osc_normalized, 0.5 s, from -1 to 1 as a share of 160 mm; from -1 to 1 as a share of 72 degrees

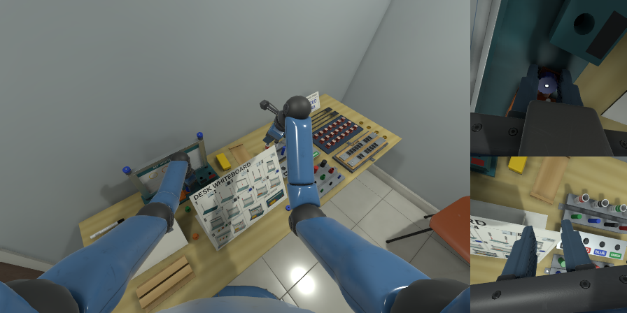R 659 -136 349, 38 20 -90, 82 -52 24, 33. L 607 227 38, 0 1 -100, -63 -78 0, 27. Base. Head 0 52. Camera 106 0 918, 62 0 -78, 0 -100 0

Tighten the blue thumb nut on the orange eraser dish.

[0.000, 0.000, 0.000, 0.000, 0.000, 0.000, 0.31, -0.035, -0.021, 0.005, -0.002, 0.007, -0.696, 0.11, 0.000, 0.000, 0.000, 0.000, 0.000]
